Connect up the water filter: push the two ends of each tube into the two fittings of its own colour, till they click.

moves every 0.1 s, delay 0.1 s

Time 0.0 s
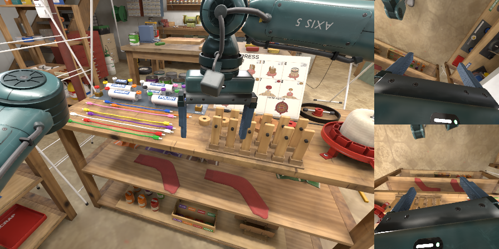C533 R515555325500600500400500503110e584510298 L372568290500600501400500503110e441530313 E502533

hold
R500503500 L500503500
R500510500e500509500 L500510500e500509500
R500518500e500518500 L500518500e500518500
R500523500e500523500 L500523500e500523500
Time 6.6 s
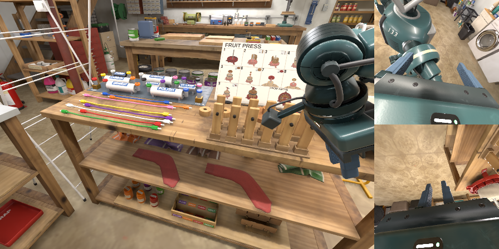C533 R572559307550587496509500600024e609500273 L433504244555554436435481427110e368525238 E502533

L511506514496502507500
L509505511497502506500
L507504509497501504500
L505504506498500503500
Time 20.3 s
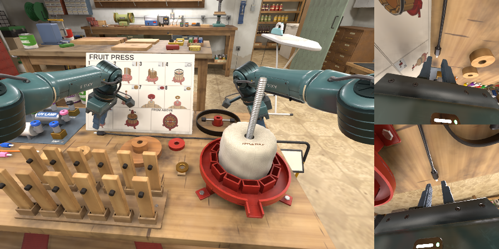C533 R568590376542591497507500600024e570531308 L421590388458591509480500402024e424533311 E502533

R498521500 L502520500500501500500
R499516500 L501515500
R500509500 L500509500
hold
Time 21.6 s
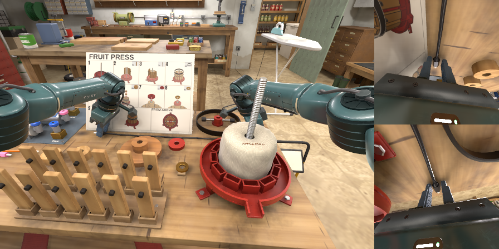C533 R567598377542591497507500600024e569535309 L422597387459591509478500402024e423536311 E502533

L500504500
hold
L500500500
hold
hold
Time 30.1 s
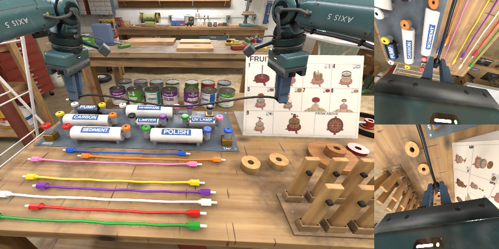C533 R567552363517598499504500600016e587509296 L423552368482598501496500400016e406513298 E502533

B500520500
B500519500
B500517499
B501515499
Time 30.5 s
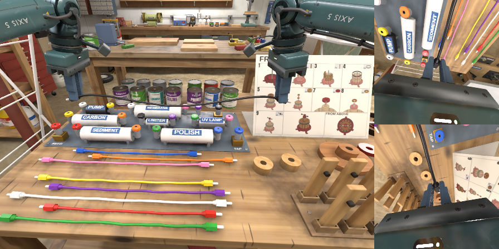C533 R567552363517598499504500600016e587509296 L423552368482598501496500400016e406513298 E502533

B501513500
B500511500
B500509500
B500506500
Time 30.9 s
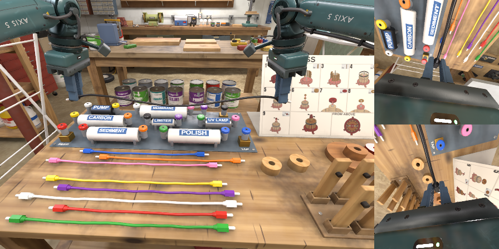C533 R567552363517598499504500600016e588509296 L423552368482598501496500400016e407513298 E502533

B500504500
hold
hold
hold
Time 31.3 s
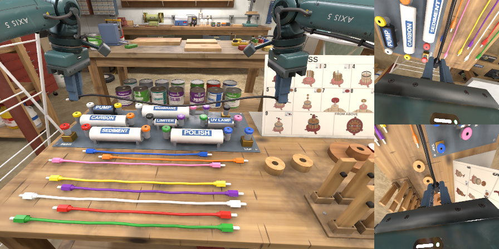C533 R567552363517598499504500600016e588509296 L423552368482598501496500400016e407513298 E502533

hold
R499500500500500502500 L501500500500500498500
R497500500500500506500 L503500500500500494500
R494501502502502513500 L506501500501498487500
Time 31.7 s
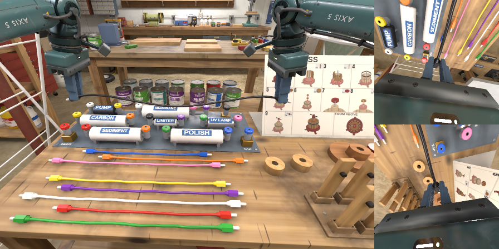C533 R567552363515599499504500600016e589509296 L424552368484599501496500400016e407513298 E502533

R491502504504505519500 L510502501502496481500
R488504507508510520500 L515504502505492478500
R487505510511516520500 L518507504507488478500
R486506513513520519500 L519508505509486479500
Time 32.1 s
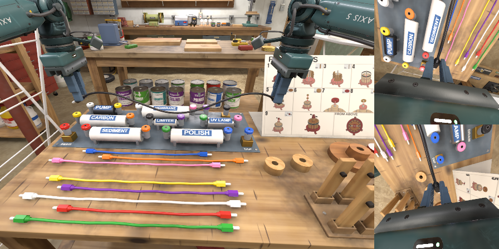C533 R563553365491599507514494599016e598513293 L429553368511599505505505400016e399518295 E502533

R486507514514522518500 L520508506510484480500
R486508515515523517500 L520508506510483479500
R487507515515522517500 L519508506510484480500
R487507515515522518500 L519508506510484480500
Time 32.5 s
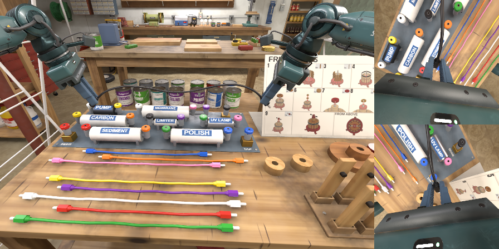C533 R557556371473590533548482586016e608518287 L437556370537590524530513406016e389525288 E502533

R488507515514522517500e515506488 L519507506510483480500
R488507515514522517500 L519508506509483480500
R487507516514522517500 L520509507509484480500
R484510520514522517500 L524511508509485482500
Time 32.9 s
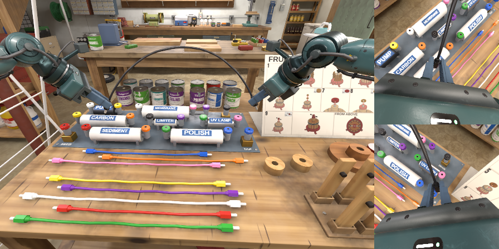C533 R552560378468573561576482562016e613521283 L445560373552572545555512418016e381532281 E502533

R481513524513521516500 L527514509509486484500e496508496
R477517529512519515500 L531517511508486485500e501503502
R476519532512518515500 L534518512508487485500
R479516529510515513500 L531516510507490488500
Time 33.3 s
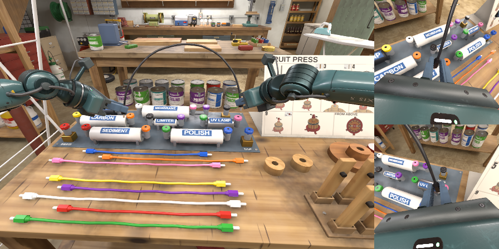C533 R544566388475553581593492535016e607527291 L457566376556553564573505432016e382534282 E502533

R485511522508512510500 L523511506505494491500
R492505512505508505500 L512505503503496494500
R497503505 L505502502
hold
